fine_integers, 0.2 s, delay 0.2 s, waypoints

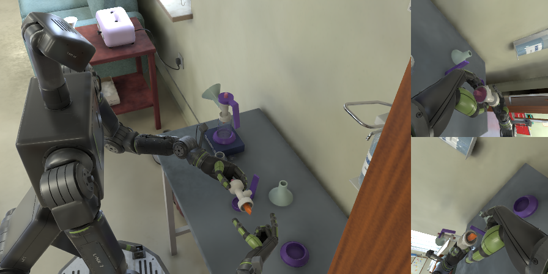R 505 -217 128, -11 99 9, 98 12 -18, 71, tips 15 -12 123, 15 105 124, 6 44 74, -10 40 66, -21 39 59. L 480 -83 123, 14 -99 7, -91 -10 40, 37, tips 16 -21 124, 23 -74 125, 5 -73 125, -10 -42 56, -22 -42 51. Base. Camera 242 -894 1095, 13 73 -68, 98 -17 0
50462,-21737,12789,-11520,-10648,-10261,7114,1473,-1174,12291,1490,10529,12353,623,4350,7409,-966,4031,6570,-2141,3933,5942,47958,-8345,12291,13910,-7717,10373,3739,1602,-2087,12437,2348,-7374,12534,528,-7276,12505,-1049,-4249,5595,-2188,-4170,5087,0,0,0

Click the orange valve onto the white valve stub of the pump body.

50589,-22166,12789,-11184,-12649,-10089,7138,1475,-1223,12352,1503,10520,12376,636,4332,7337,-973,4049,6532,-2134,3929,5898,47936,-8320,12335,13905,-7760,10391,2238,1782,-5089,11539,2173,-5679,12127,631,-5895,12117,-1071,-4275,5559,-2110,-4071,5183,-6,-7,-5
